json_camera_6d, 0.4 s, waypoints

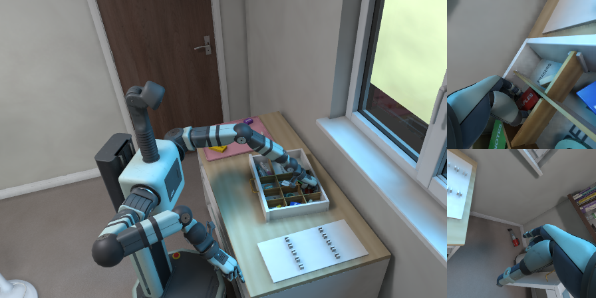R 19 413 1165, 10 79 60, 87 23 -44, 61, tips 13 -11 103, 12 90 104, 5 37 62, -8 34 55. L 422 217 1741, 8 79 61, -100 3 9, 20, tips 12 -16 104, 12 -60 105, 5 -38 52, -8 -36 47. Base. Camera 2025, -9 -79 -60
{"right": {"position": [0.019, 0.413, 1.165], "rotation": [0.483, -0.568, 0.667, 0.870, 0.228, -0.436], "gripper": 0.061, "thumb": [0.013, -0.011, 0.103], "index": [0.012, 0.090, 0.104], "middle": [0.005, 0.037, 0.062], "ring": [-0.008, 0.034, 0.055]}, "left": {"position": [0.422, 0.217, 1.741], "rotation": [-0.054, 0.618, -0.784, -0.995, 0.028, 0.091], "gripper": 0.020, "thumb": [0.012, -0.016, 0.104], "index": [0.012, -0.060, 0.105], "middle": [0.005, -0.038, 0.052], "ring": [-0.008, -0.036, 0.047]}, "base": [0.000, 0.000, 0.000]}

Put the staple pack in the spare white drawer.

{"right": {"position": [0.019, 0.413, 1.165], "rotation": [0.483, -0.567, 0.667, 0.870, 0.229, -0.436], "gripper": 0.061, "thumb": [0.013, -0.010, 0.103], "index": [0.013, 0.089, 0.104], "middle": [0.005, 0.037, 0.062], "ring": [-0.008, 0.034, 0.055]}, "left": {"position": [0.423, 0.218, 1.741], "rotation": [-0.054, 0.618, -0.785, -0.995, 0.029, 0.092], "gripper": 0.023, "thumb": [0.012, -0.015, 0.104], "index": [0.012, -0.063, 0.106], "middle": [0.005, -0.038, 0.052], "ring": [-0.008, -0.035, 0.047]}, "base": [0.000, 0.000, 0.000]}
